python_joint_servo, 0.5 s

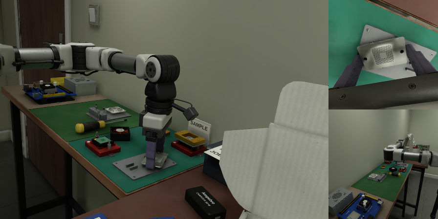R joints 15 90 86 103 89 94 144, 444 -463 23, 0 -1 -100, -99 -15 0, 79. Torso joints 589. Camera -173 -714 359, 89 34 -30, 39 -92 9
arm.servo_j([0.260, 1.565, 1.498, 1.791, 1.562, 1.637, 2.509])
arm.gripper.move(0.079)
torso.move(0.589)

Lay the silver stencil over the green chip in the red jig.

arm.servo_j([0.238, 1.605, 1.451, 1.817, 1.509, 1.675, 2.443])
arm.gripper.move(0.076)
